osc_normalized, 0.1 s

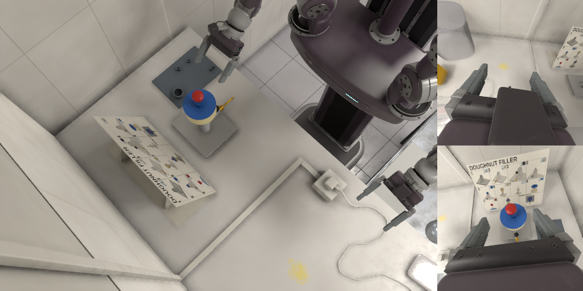R 373 -300 371, 75 4 -66, 6 -100 0, 94. L 347 334 350, 84 -10 -53, -12 -99 0, 94. Base. Camera 758 218 1506, -19 -26 -95, -73 69 -4

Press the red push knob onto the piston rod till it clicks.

done
